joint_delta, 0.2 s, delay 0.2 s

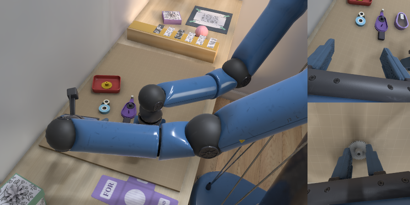R joints -35 22 79 0 -101 -53, 483 61 849, 0 0 -100, -100 4 0, 30. L joints 2 43 49 50 -95 88, 665 70 959, -3 -77 -64, -100 4 0, 94. Torso joints 708. Base. Camera 478 656 1629, 0 -72 -69, -99 -7 7

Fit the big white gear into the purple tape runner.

R499499503500498501478 L500500500500500500500 B500500500
